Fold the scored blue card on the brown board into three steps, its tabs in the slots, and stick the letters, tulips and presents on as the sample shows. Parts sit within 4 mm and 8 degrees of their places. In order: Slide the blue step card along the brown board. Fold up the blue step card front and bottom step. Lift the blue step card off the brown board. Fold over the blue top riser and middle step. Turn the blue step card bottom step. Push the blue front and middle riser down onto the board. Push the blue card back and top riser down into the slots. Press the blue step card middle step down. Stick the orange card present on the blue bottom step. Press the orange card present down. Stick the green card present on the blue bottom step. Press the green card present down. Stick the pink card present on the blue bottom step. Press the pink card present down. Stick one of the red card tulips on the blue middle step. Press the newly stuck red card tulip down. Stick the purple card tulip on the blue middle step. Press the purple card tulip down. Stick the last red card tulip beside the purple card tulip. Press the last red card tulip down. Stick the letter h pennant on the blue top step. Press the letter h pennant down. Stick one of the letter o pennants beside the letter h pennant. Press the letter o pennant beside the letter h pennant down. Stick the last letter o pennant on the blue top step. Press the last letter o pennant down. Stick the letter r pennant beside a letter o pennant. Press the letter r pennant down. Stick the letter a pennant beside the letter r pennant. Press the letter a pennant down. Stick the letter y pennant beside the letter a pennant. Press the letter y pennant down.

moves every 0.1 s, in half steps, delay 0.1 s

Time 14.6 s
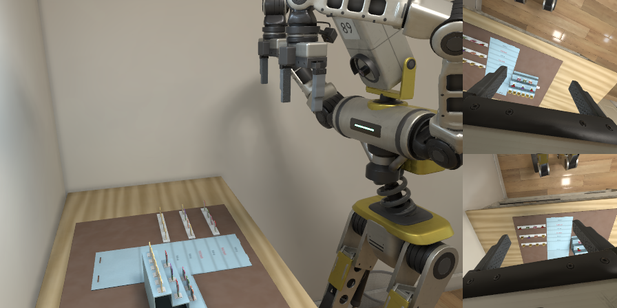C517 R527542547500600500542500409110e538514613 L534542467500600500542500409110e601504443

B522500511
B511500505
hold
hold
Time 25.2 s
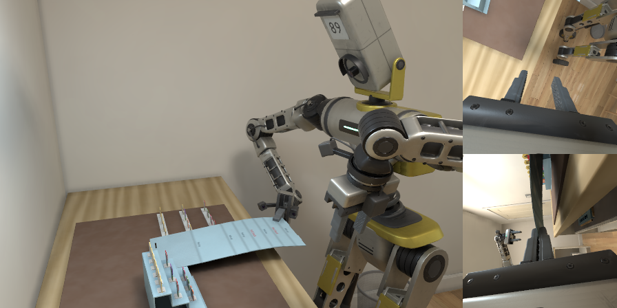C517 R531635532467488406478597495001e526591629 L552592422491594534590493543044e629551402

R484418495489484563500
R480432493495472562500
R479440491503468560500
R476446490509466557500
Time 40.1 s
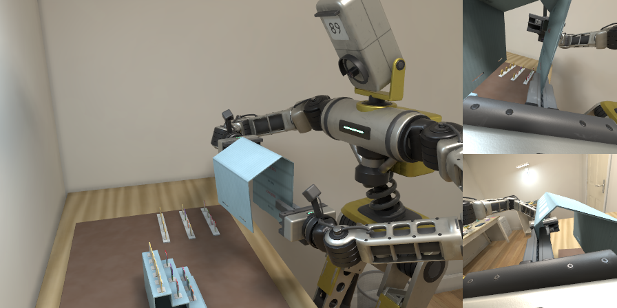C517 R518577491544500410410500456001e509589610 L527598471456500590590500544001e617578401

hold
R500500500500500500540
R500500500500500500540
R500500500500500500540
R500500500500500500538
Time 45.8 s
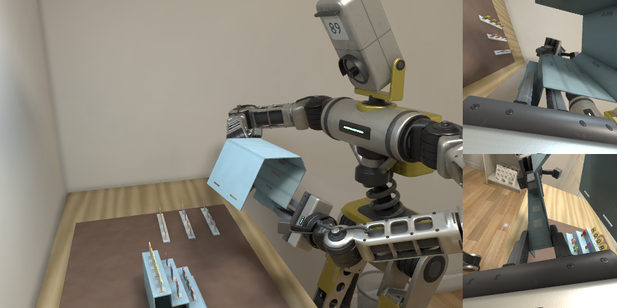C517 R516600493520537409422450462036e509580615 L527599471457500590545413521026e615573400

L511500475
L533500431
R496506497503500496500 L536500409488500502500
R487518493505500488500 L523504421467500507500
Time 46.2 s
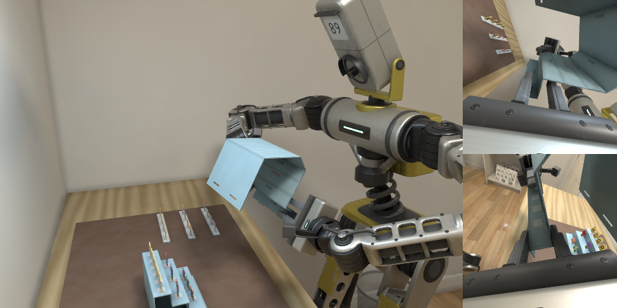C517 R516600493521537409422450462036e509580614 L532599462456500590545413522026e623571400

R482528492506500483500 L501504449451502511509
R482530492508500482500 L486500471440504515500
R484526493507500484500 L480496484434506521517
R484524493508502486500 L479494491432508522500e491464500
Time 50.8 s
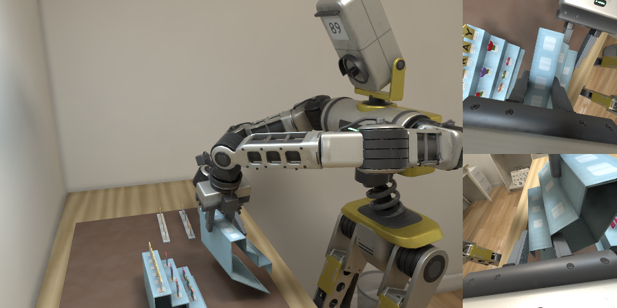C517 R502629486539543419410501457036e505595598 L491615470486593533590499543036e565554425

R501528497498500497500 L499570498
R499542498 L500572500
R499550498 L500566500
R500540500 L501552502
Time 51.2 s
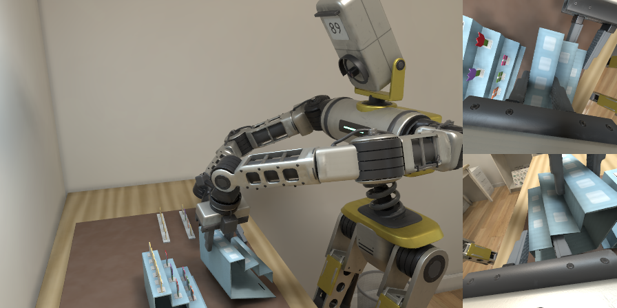C517 R502637486540543419410502456036e507600596 L491628470485594532590499544036e563560425

R500526500499500498500 L500536500
R500516500 L500526500
R500510500 L500520500
hold
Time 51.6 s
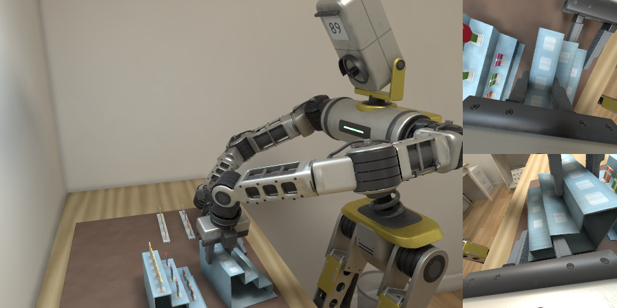C517 R502643486541542419410503457036e508602595 L491634470485594531590500543036e563562426

hold
hold
R503502501502500499500 L504516500497500504500
R505506502501500497500 L507516501496500509500
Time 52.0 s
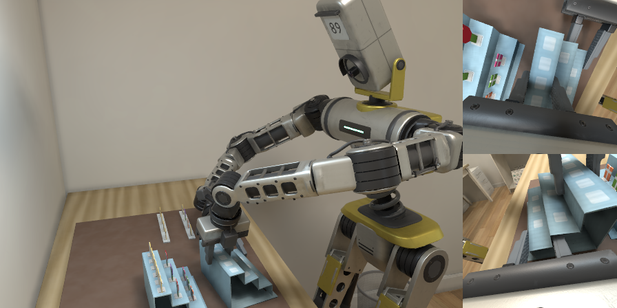C517 R502643486541542419410503457036e508602595 L491634470485594531590500543036e563562425

R504510500 L505516502497500506500
R500512500500500500500
R496508497499500503500 L499514498502500495500
L499512498502500492500
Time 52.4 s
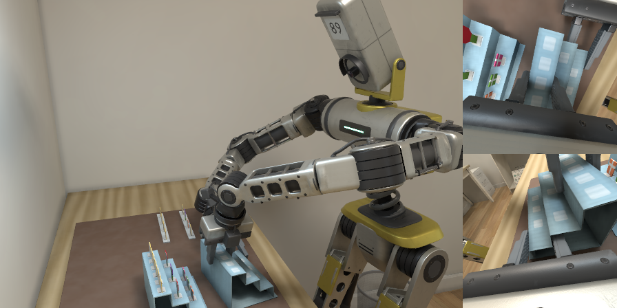C517 R503645486541542419410505457036e508603595 L491634470481594529590505543036e564562425

R494508497498500505500 L496512497503500489500
R493508495 L495512496503500489500
hold
R496506497 L499514498501500497500
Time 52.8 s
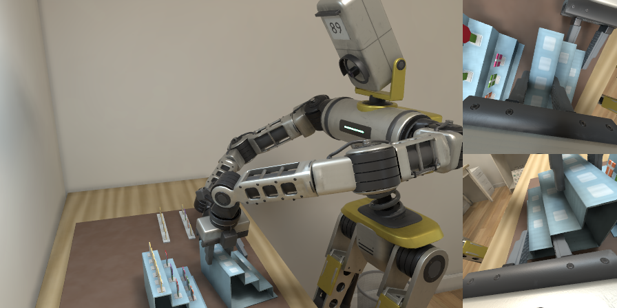C517 R503645486541542419410503457036e508603594 L490634470487594532590498543037e562563426

R496506497
hold
R497502499500500500500
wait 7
R499502498500500500516
hold
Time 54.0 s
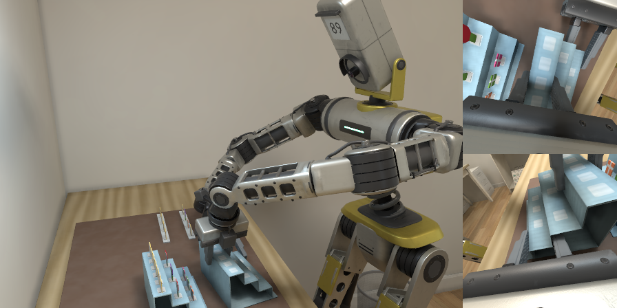C517 R502645486541542419410504457048e508603594 L490634470487594532590497543036e562563426

hold
R498500501
hold
R486488524499500503500
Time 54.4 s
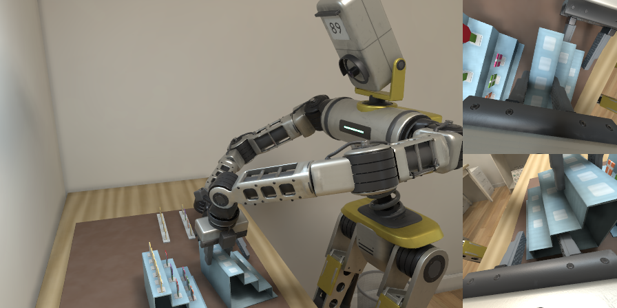C517 R502645486541542419410503456052e508603594 L490634470487594532590497543036e562563426

R466472562499500503493
R448464588516502507500 L499510510500502500500
R441466592540506514493 L496504530499506498500
R439472591556508522500 L490500556499510498500
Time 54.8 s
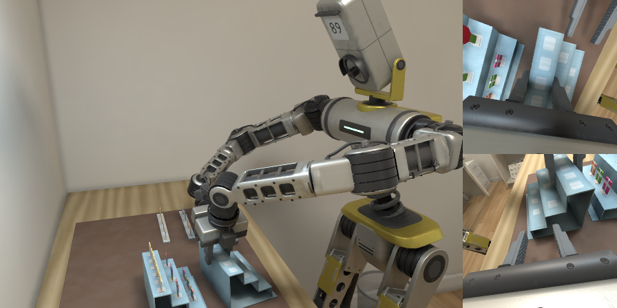C517 R493638502536555424409503459038e508593605 L490634472488594532591497542036e561563428

R436482595561508523493 L488498573500512500500
R433488599564508524500 L487500583500514500500
R433490601564508524493 L484500582500516500500
R433490601564510524500 L486504574500514500500
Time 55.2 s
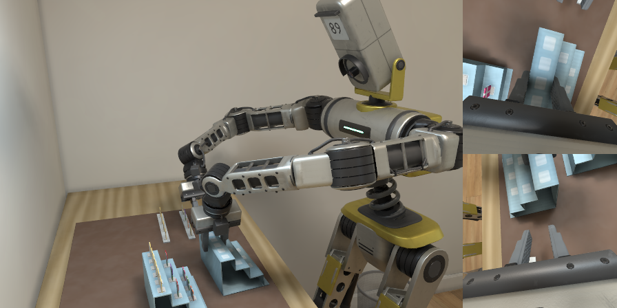C517 R479635523519588456406503466024e505578609 L487634489492594533595497532036e554565439

R433490601565510526500e489456488 L490510560501510502516
R450492576549506518500e490468487 L495512540500508500500
R475496534524502507500e495486491 L498508517500504500500
Re497496495
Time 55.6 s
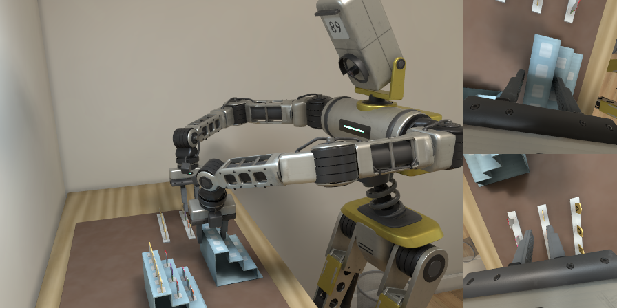C517 R468633539505599487404501472024e504572607 L486635498494594534596497526052e550566445

hold
hold
hold
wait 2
R500504500
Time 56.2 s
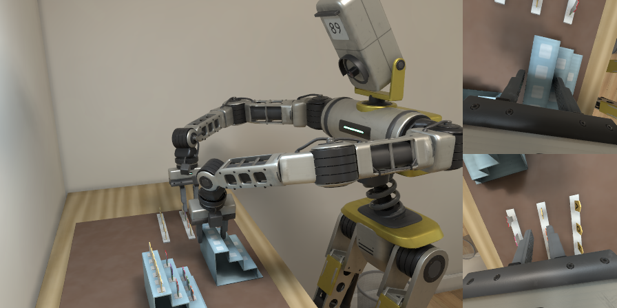C517 R468633538505599487404501472024e503571606 L486635498494594534596497527052e550567445

R499504498
hold
hold
R499502503501500502496 L500494496
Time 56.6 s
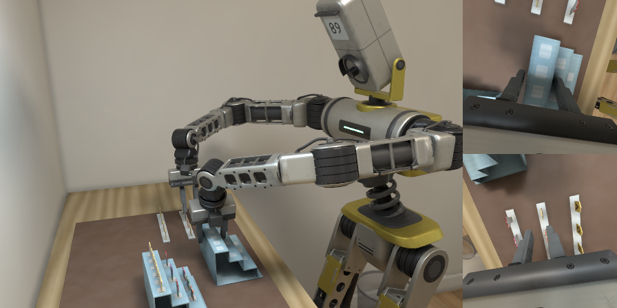C517 R468633538505599487404501472024e503571606 L486635498494594534596497527052e550567445

R493510513506502503500 L507458476
R488518523515502506500 L518420451
R488516520514502504500 L539420426
R491510512508500502500 L558444411e560458414
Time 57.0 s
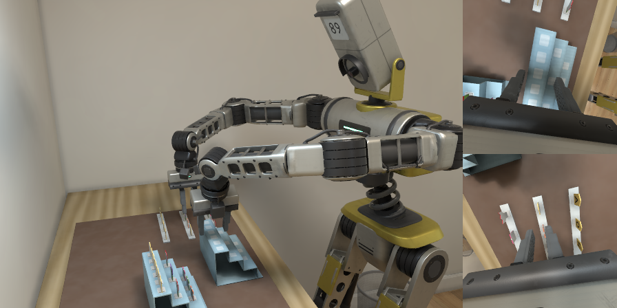C517 R466636542502600494404501473020e503572605 L490623488493594534596497527052e556559435

R494506506504500503500 L567460403e571468413
R497504504504500503497 L569466402e577472421
R499502503 L568468400
R499500503 L568468400
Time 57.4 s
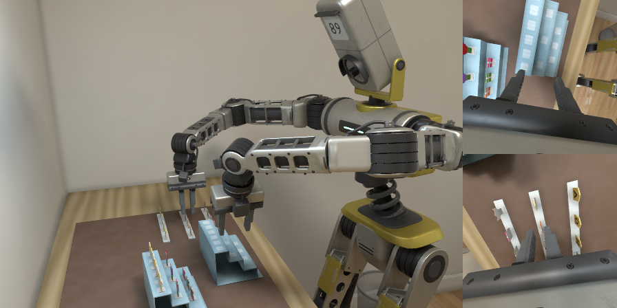C517 R465637543501600497404500473017e503572605 L504614467493594534596498527052e573553418

R497502504 L570466399
R497502504503502501500 L570466399
R497504504 L568466400
R497502504503500501500 L568466400e585496467
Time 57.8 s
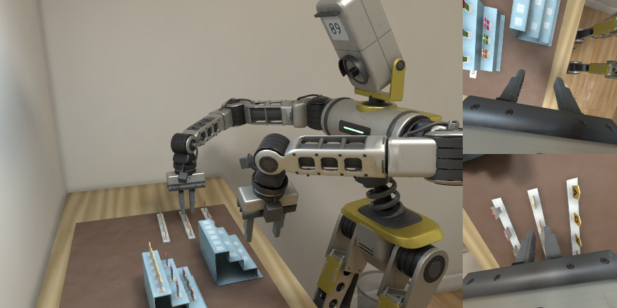C517 R465638543501600498404500474017e503572605 L521606443493594534596498527052e592552406

R497504504 L568468400e584496474
R499502503501500502500 L565470407
R499502503 L540482441
hold
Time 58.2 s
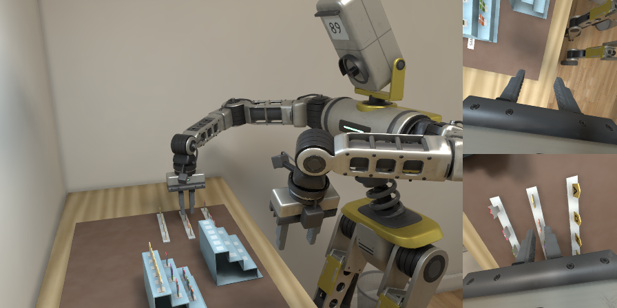C517 R465638544500600499404500474017e503572605 L532601428493594534596498527052e608552402

hold
L498500501
hold
hold
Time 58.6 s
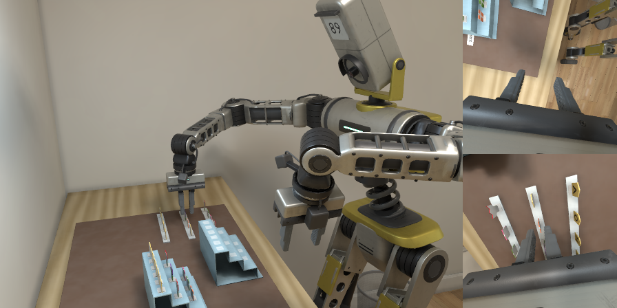C517 R465638544500600499404500474017e503572605 L532601428493594534596497527052e608552402

hold
R500498500
hold
hold
hold
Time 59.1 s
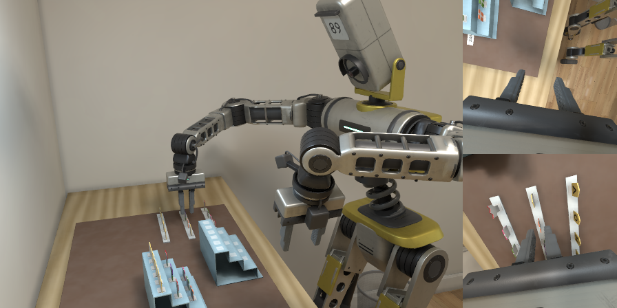C517 R465638544500600499404500474017e503572605 L532601428493594534596497527052e607552402

R499532503
R500558504
R499550503
R500522500
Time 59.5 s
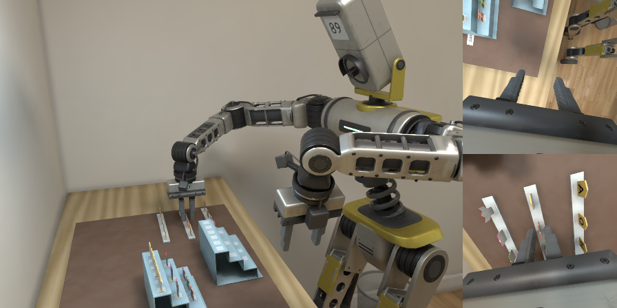C517 R464646545500600499404500474017e503575604 L532601428494594534596497527052e607552402

R500508500
R500502500500500500483
hold
hold
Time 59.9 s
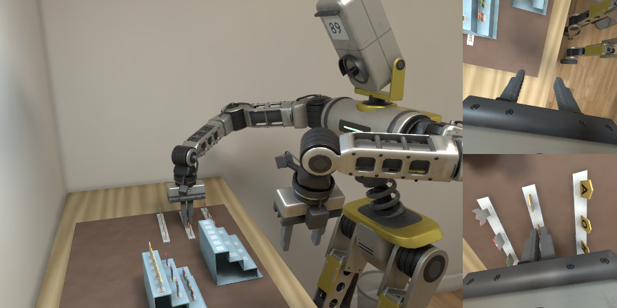C517 R464647545500600499404500474000e503575604 L532601428493594534596497527052e607552402

hold
hold
hold
R500468500
R503432496
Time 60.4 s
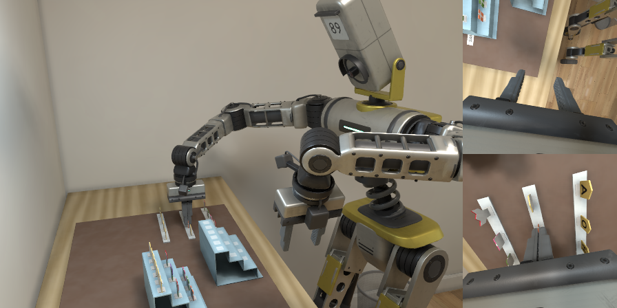C517 R464642545500600499404500474000e503575604 L532601428494594534596497527052e607552402

R517408477
R536406453
R551418431
R560442419502500499500e481472453 Le500500500
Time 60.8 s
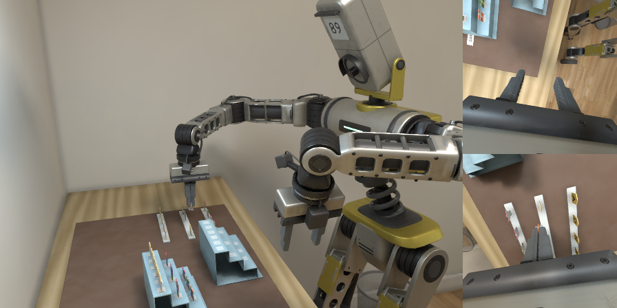C517 R471625536500600499404499474000e501568602 L532601428493594534596497527052e607552402

R568470408
R572494403
R574504399
R574508399
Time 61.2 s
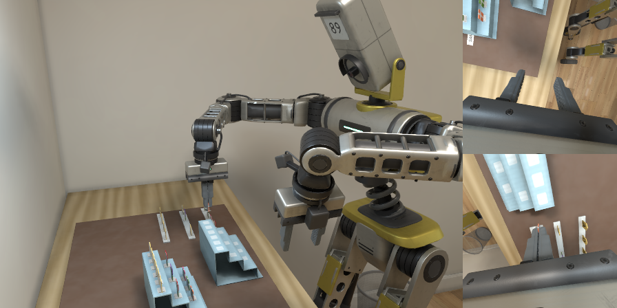C517 R486622515500600500404500474000e497566587 L532601428494594534596497527052e607552402

R573512400
R572518403
R569534407
R561546416
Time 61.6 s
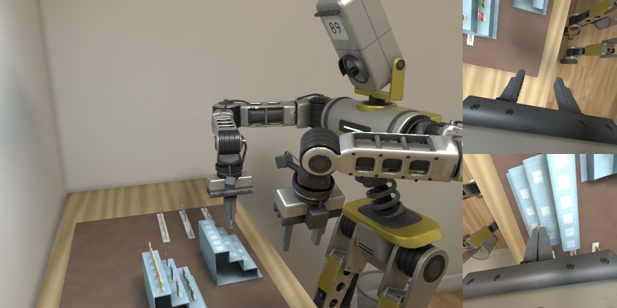C517 R504628492500600500404500474000e496569566 L532601428494594534596497527052e607552402

R536534450
R514514483
R500502500
hold
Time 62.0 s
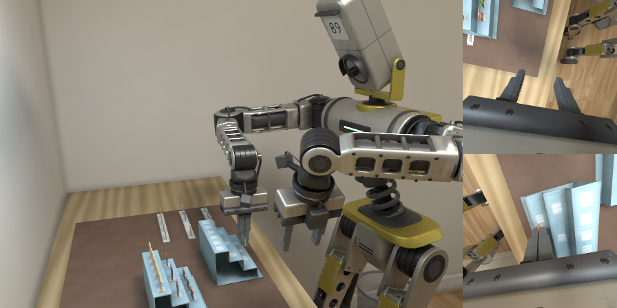C517 R507631488500600500404500474000e498571559 L532601428493594534596497527052e607552402

hold
hold
R502502492500498500500
R503510485500494500500
R502534487
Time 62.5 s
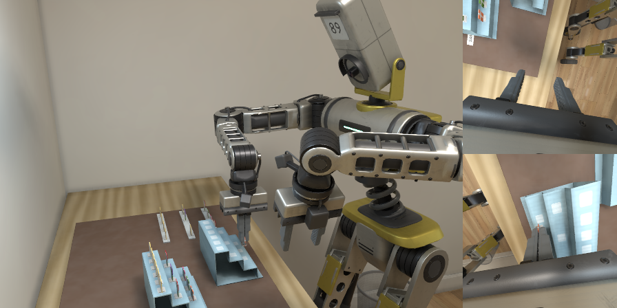C517 R507631487500600500404500472000e498572558 L532601428493594534596497527052e607552402

R500552496
R500542500e502514499
R501522502
R500506500
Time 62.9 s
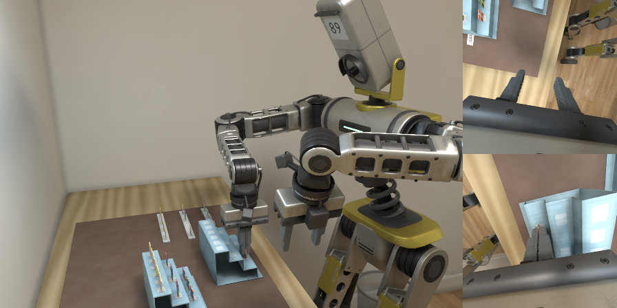C517 R507640486500600500404500471000e499575557 L532601428493594534596497527052e607552402

R500502500500500500510
R500502500500500500508
hold
hold
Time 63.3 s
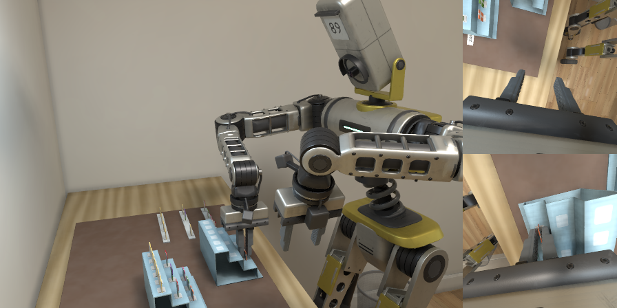C517 R507640486500600500404500471006e499575557 L532601428493594534596497527052e607552402

R500496500
R500482500
R500468500
R506476503
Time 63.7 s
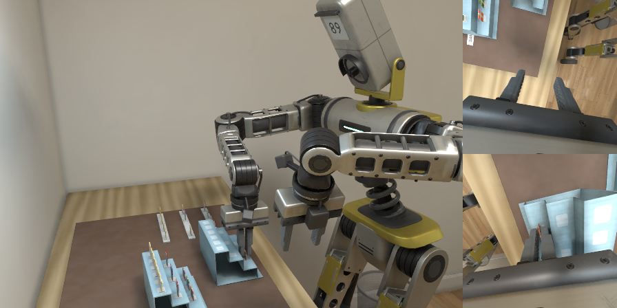C517 R507638486500600500404500471006e498573557 L532601428493594534596497527052e607552402

R514494504
R511508503
R503516501
R500514500
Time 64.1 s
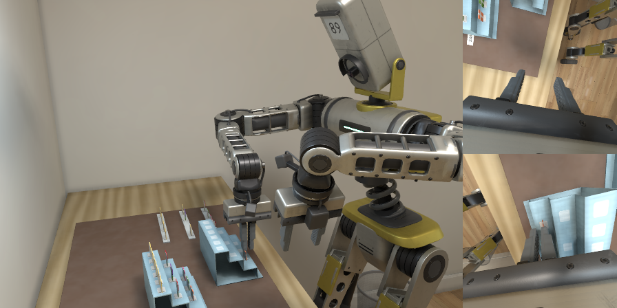C517 R509637486500600500404500471006e498574557 L532601428493594534596497527052e607552402

hold
hold
R500490500
R498474508
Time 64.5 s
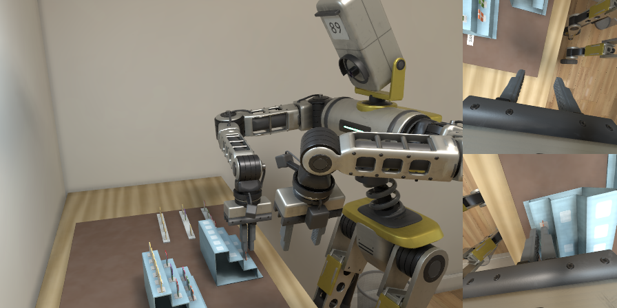C517 R509636486500600500404500471006e498573557 L532601428493594534596497527052e607552402

R481474547 L500500500
R463488594500502500503
R453498617
R452500620
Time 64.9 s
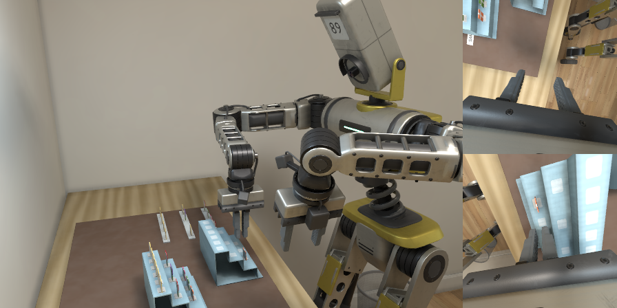C517 R501633506500600499404500472009e496571575 L532601428493594534596497527052e607552402

R453500617
R455500617500500500504
R455500617502502499500
R453500617
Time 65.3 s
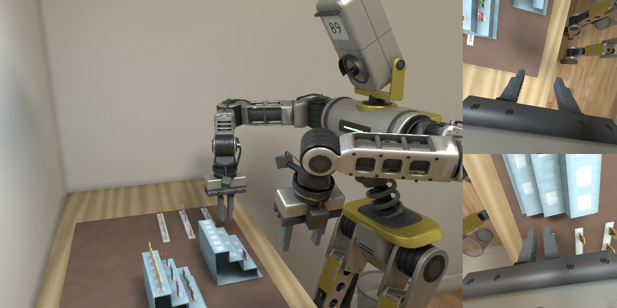C517 R491633531500600499404500473013e501570600 L532601428493594534596497527052e608552402

R453504617e545490598
R455508617500500500503e549488589
R456520614500502500500
R460528605
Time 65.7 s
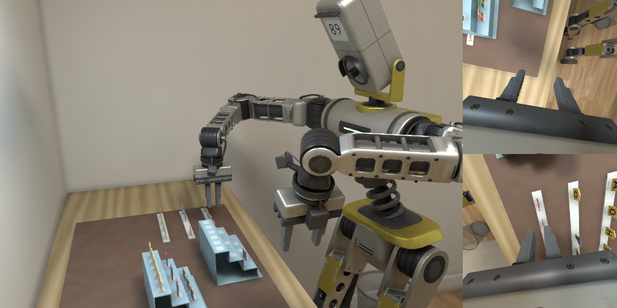C517 R483635553500600499404500473016e511569619 L532601428493594534596497527052e608553402

R474522565
R490508524
R498500501501500502500
hold
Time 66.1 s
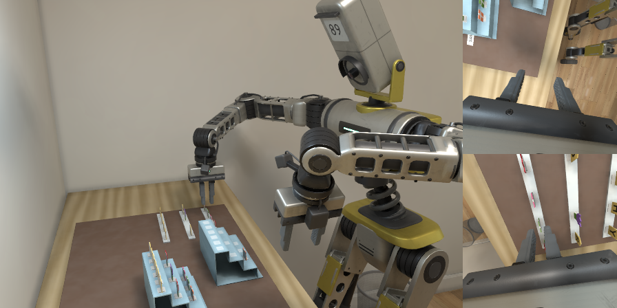C517 R479638562500600499404500473016e515570624 L532601428493594534596497527052e608553402

R499506498
R498530501
R499554503
R501548502
